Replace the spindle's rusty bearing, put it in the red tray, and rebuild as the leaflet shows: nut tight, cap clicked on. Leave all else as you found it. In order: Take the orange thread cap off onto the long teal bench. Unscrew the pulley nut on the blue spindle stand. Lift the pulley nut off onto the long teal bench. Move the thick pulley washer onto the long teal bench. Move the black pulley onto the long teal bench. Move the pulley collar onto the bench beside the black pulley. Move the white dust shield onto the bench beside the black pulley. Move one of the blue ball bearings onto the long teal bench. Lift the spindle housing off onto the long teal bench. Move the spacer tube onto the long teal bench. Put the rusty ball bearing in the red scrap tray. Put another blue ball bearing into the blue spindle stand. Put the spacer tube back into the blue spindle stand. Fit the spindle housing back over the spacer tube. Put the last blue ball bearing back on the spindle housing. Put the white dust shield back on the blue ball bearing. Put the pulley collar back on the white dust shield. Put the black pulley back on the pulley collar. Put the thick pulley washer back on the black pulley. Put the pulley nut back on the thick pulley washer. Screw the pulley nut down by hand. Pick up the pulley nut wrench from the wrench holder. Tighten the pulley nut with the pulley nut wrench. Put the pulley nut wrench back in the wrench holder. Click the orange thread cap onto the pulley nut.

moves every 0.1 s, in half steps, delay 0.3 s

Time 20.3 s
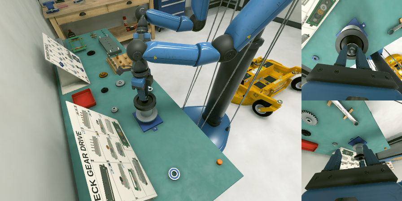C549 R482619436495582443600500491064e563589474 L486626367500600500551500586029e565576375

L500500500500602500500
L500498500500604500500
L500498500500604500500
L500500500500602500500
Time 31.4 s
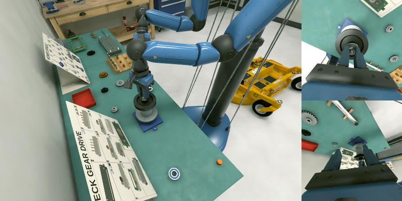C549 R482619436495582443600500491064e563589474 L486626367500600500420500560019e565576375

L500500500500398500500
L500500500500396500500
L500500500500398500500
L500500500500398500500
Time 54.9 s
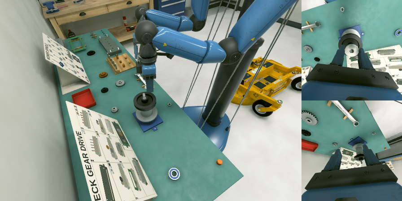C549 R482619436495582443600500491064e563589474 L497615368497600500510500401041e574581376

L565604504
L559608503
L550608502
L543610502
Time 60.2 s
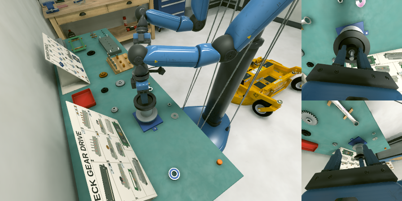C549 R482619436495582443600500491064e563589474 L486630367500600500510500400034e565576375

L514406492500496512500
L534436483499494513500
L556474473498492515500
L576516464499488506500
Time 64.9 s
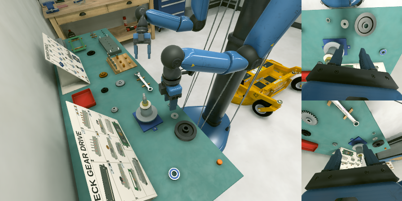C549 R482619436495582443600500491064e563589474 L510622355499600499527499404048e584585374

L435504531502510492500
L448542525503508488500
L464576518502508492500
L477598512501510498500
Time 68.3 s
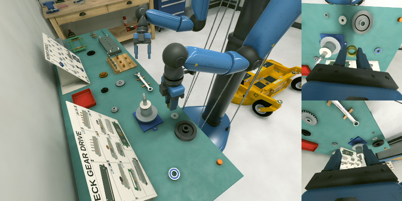C549 R482619436495582443600500491064e563589474 L519626345499600501540501408031e592587372

L579578450498476499500
L576580452498476499500
L570584454499476502500
L563586458499480502500
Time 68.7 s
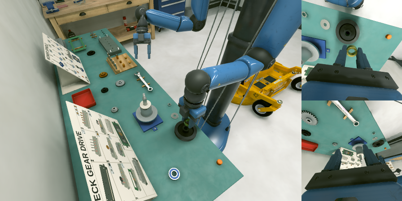C549 R482619436495582443600500491064e563589474 L537642333500600500556500417031e604589375

L555584463498484499500
L538570476498490499500
L519552488
L508530495
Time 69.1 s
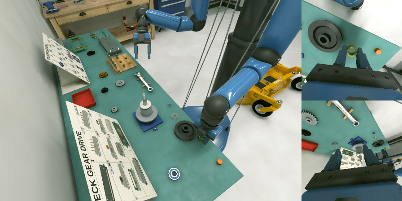C549 R482619436495582443600500491064e563589474 L551661324500600501569500427031e609589377

L501514498
hold
L498500499
hold
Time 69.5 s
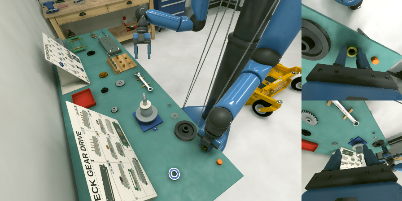C549 R482619436495582443600500491064e563589474 L554669322500600500570500428031e609589376

hold
L500500500500498500517
hold
hold
hold
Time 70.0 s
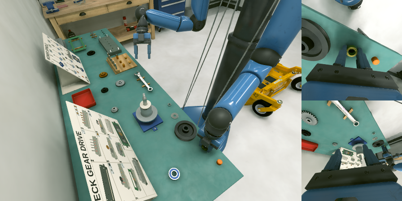C549 R482619436495582443600500491064e563589474 L554670322500600500570500429031e608589376

hold
hold
L500492500
L497480501500502500500
L485454510500504500500
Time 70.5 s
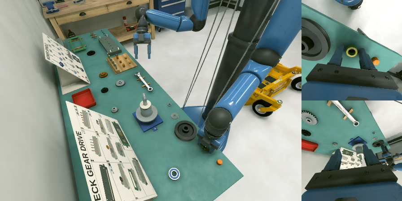C549 R482619436495582443600500491064e563589474 L554670322500600500570500429048e608589376

L471430520500508500500
L453418532500514500500
L436414543500522500524
L426416549501524498500
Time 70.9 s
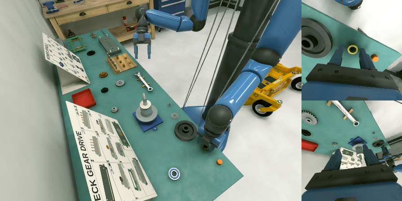C549 R482619436495582443600500491064e563589474 L551662323500600500569500427048e609589377

L421420550501524498500
L417424553502524501500
L416428554502524501500
L412432557501526498500
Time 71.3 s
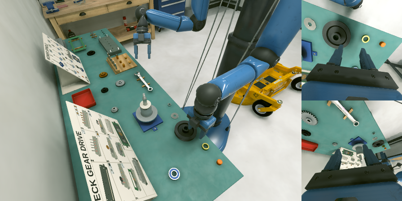C549 R482619436495582443600500491064e563589474 L537644333500600499556499417065e604589375

L410438560501526498500
L407448561502524501500
L403458563502524501500
L403478563502524501500
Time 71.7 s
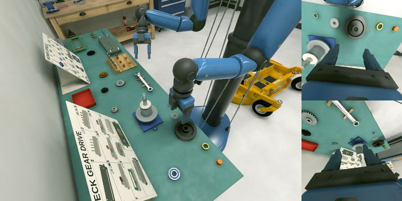C549 R482619436495582443600500491064e563589474 L518628345500600499539499408072e589586372

L407500561502522501500
L423532550500520500500
L442560538500518500500
L466576522502512501500
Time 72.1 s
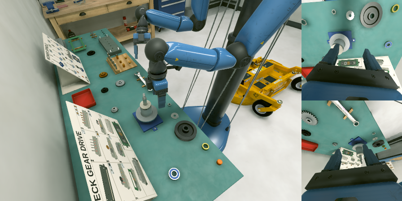C549 R482619436495582443600500491064e563589474 L497621359500600500522500402072e572580373

L485576510501506503500
L496556502
L501530498501502503460
L501512498502500501460
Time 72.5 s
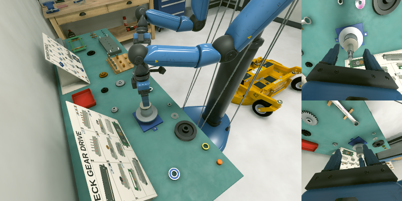C549 R482619436495582443600500491064e563589474 L486634367501600500511500401072e565576375

L503504499500500500460
L500500500
L500500500500500500460
L500500500500500500490
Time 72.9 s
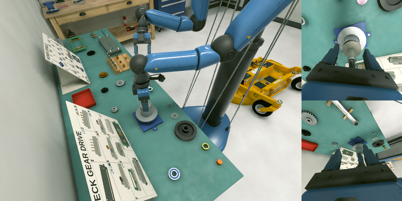C549 R482619436495582443600500491064e563589474 L486640367500600500510500400071e565576375

L500500500500500500490
L500500500500500500490
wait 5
L500492500
L500478500
L500450500
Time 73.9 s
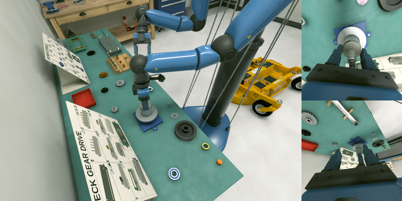C549 R482619436495582443600500491064e563589474 L486641367500600500510500400055e565576375

L500424500
L501408498500498500500
L505402496
L515416483500494500500
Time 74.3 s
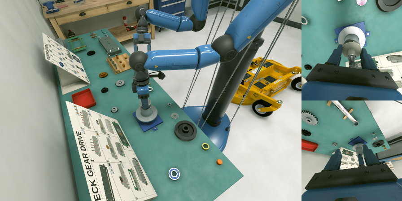C549 R482619436495582443600500491064e563589474 L486633367500600500510500400055e565576375

L525438466500490500500
L540476445500488500500
L554512430500484500500
L561542422500482500500
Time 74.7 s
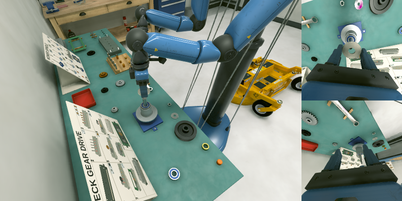C549 R482619436495582443600500491064e563589474 L488613364499600500513500401055e565576373

L563560419499480497500
L560572424499480497500
L555580428498480499500
L553586432498480499500
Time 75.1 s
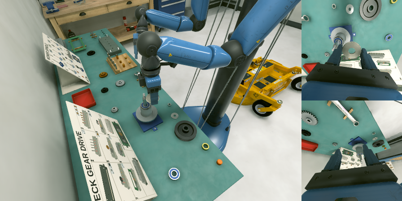C549 R482619436495582443600500491064e563589474 L499618349499600500525500403055e576581369

L548590436500480500500
L545594441499480502500
L543598444497480501500
L536600452498482499500
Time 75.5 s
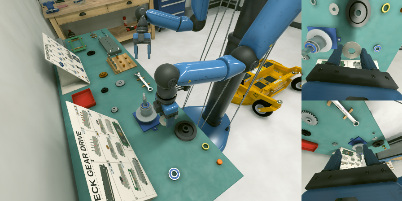C549 R482619436495582443600500491064e563589474 L511636333500600500540500408055e584584366

L530598462500484500500
L517580475499490502500
L506558490
L501534498
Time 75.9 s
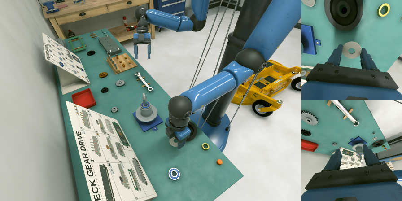C549 R482619436495582443600500491064e563589474 L520658321501600501553500415055e586584362

L500516500
hold
hold
hold
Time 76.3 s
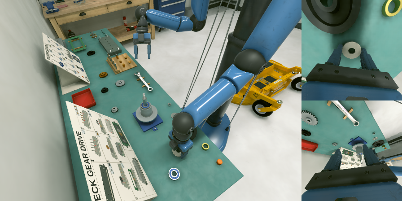C549 R482619436495582443600500491064e563589474 L522670319500600500556500417055e584583361

L500500500500498500517
hold
hold
hold
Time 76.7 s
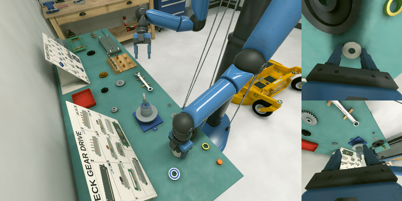C549 R482619436495582443600500491064e563589474 L522670319500600500556500417055e584583361

hold
L500500500
hold
hold
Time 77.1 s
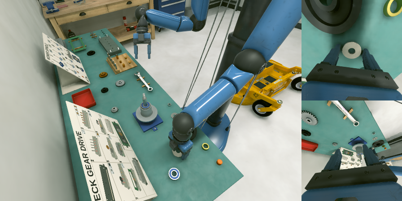C549 R482619436495582443600500491064e563589474 L522670319500600500556500417072e584583361

L500492500
L499480502500502500500
L493456512500504500500
L483432525500506500500
L471412536500510500500
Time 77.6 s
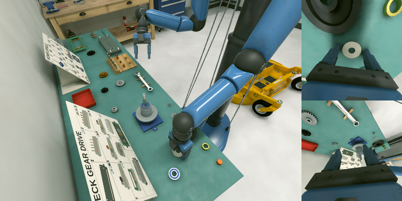C549 R482619436495582443600500491064e563589474 L522668319500600500556500417072e584583361

L464402548500516500492
L458400554501518498500
L456402558501518498500
L452404560500518500500
